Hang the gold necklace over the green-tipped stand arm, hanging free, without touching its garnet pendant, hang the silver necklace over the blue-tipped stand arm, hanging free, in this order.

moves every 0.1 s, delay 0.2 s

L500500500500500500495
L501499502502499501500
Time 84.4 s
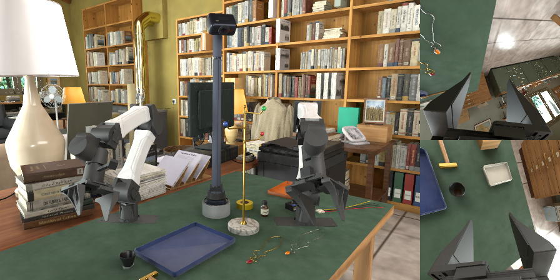C511 R426592450500583444431460440075 L576593442491577437565456438075

L502498506505497503490
L501496511508493506500
L500492516511489510490
L495491521512488512500
L489492524513487513491
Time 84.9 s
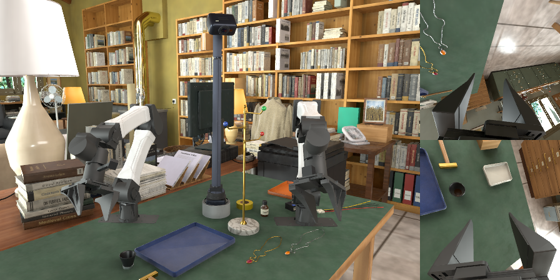C511 R426592450500583444431460440075 L576593447491582444572467439050

L484493526513486512500
L482493526513485512492
L478493528513486512500
L476493529513485511493
L475492530513484510500
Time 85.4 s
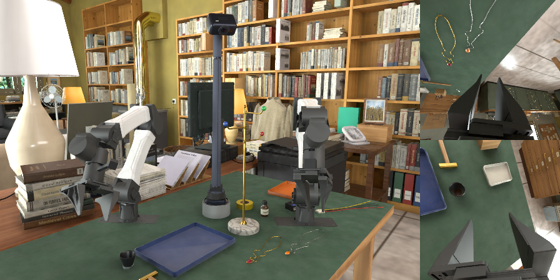C511 R426592450500583444431460440075 L570590459486590459588493453033

L475491531512483509493
L477491530511483508500
L480492528510484506500
L485493523508486504500
L489495516505490502500
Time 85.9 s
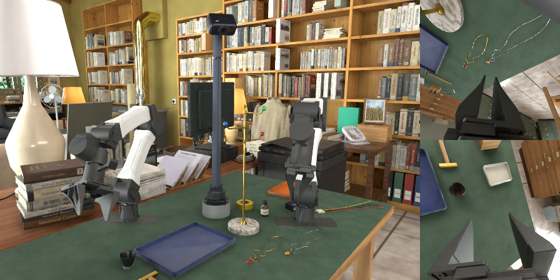C511 R426592450500583444431460440075 L560588473482595474597513478019

L494496510503494501500
L497496504
hold
hold
L500499499
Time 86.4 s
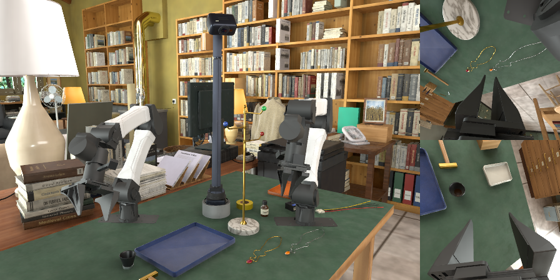C511 R426592450500583444431460440075 L557587478482596478598516488019

L499509499501503497500
L498522498504507495500
L497537498507511491500
L497545499509513489500
L496546500509515489500
L497543500509514490500
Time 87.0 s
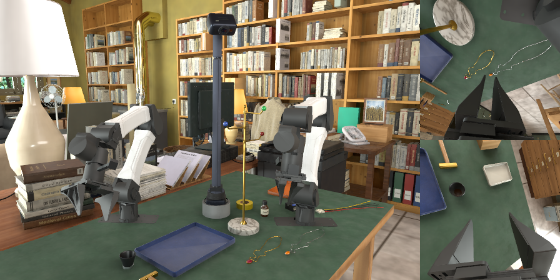C511 R426592450500583444431460440075 L555598477488598487597508478019

L499533500507511492500
L500523500504508494500
L501513501502505496500
hold
hold
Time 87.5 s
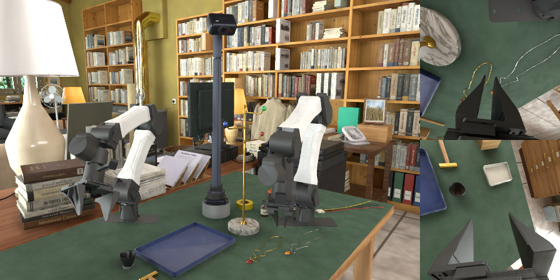C511 R426592450500583444431460440075 L554611476498600497593501464019

hold
L502509499503501499500
L501515497506502499500
L501519497507502499500
L502519498
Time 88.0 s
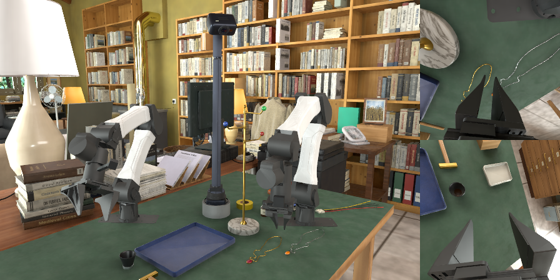C511 R426592450500583444431460440075 L554613476498600500593502463019

L502516500503501500500
L501513501
L500510501
L501509502
L501508502
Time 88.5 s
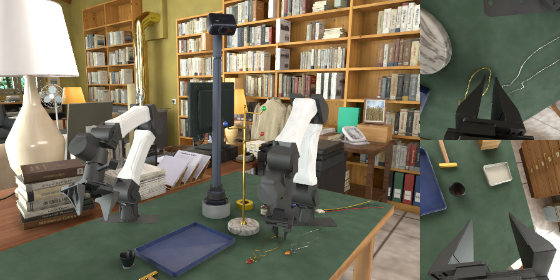C511 R426592450500583444431460440075 L554619475499600504593502462019

L501508502
hold
L501508503501500500481
hold
L501508503
hold
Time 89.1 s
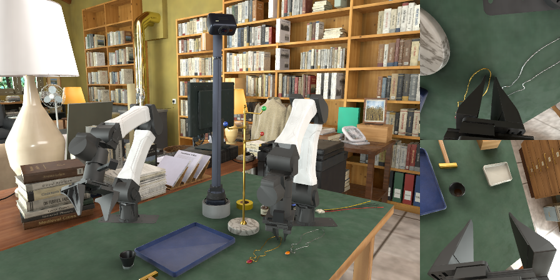C511 R426592450500583444431460440075 L554620475499600503593502462000

hold
hold
hold
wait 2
L500496501499500502500
L498484498497500503500
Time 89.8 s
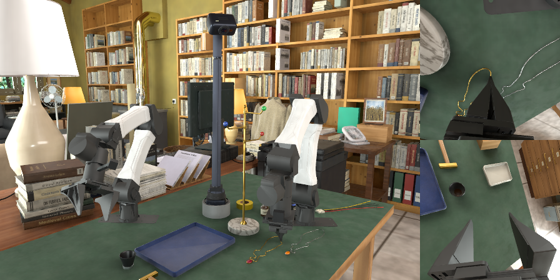C511 R426592450500583444431460440075 L554620475499600503593502462000

L491472492495497507500
L481465484494494510500
L471464473493491514500
L466466467495489515500
L466466465496488516500
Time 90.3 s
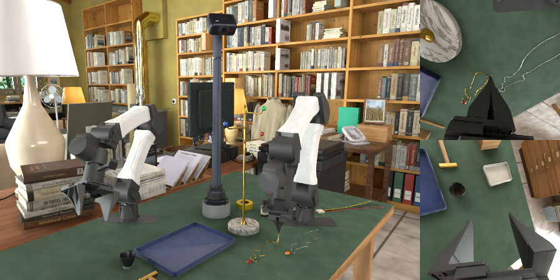C511 R426592450500583444431460440075 L549609471489599497594509467000

L466466465496488517500
L469464466495488517500
L471462467495489517500
L475457470495489518500
L479453474494489519500
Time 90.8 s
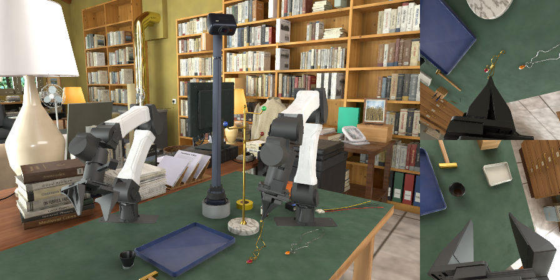C511 R426592450500583444431460440075 L534593455466593486593532483000

L484451479494490519500
L487448483494490518500
L490445487494491519500
L492443491494491519500
L496445495494492518500
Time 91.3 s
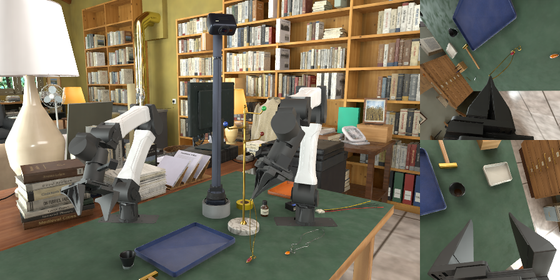C511 R426592450500583444431460440075 L527573447446579473583555494000

L498449498494493516500
L500459500495494513500
L500470501496496510500
L500481501
hold
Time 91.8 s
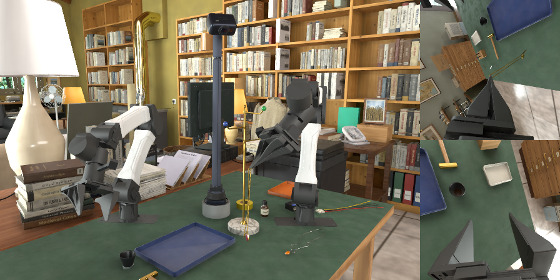C511 R426592450500583444431460440075 L527556446434565462571571499000

L499490499
hold
hold
hold
hold
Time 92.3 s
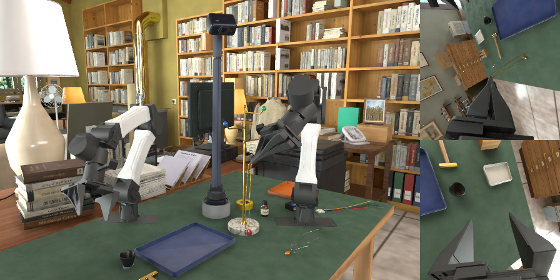C511 R426592450500583444431460440075 L527555446433564462570572499000

hold
hold
hold
hold
hold
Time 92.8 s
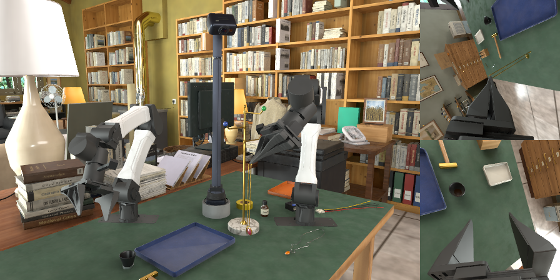C511 R426592450500583444431460440075 L527555446433564462570572499000

hold
hold
hold
hold
L500493499497500502500
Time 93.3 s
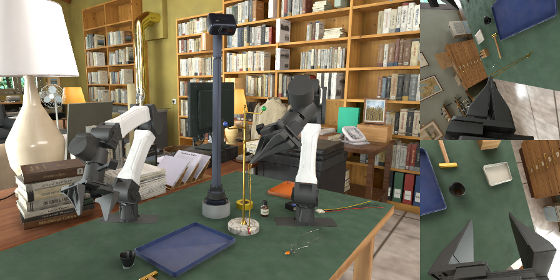C511 R426592450500583444431460440075 L527555446433564462570572499000

L501494499497501501500
L502494499496502501500
L503493500496502502500
L504492501496502503500
L506492501495503503500
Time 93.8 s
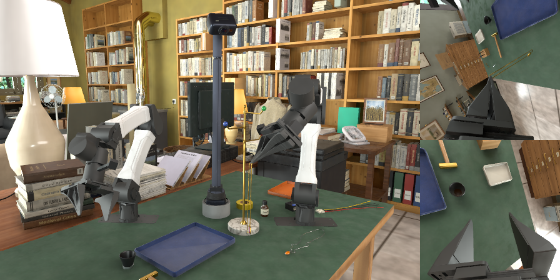C511 R426592450500583444431460440075 L527554446433563461569572496000

L507492502494504502500
L508492503493504502500
L509490504492504503500
L510487506492504504500
L510484508492504504500
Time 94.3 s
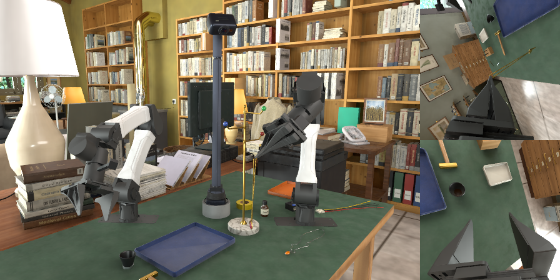C511 R426592450500583444431460440075 L530551446429558459567573487000

L510481511492504504500
L510479513492504505500
L509476513492503506500
L508473513493502506500
L506472514493501506500
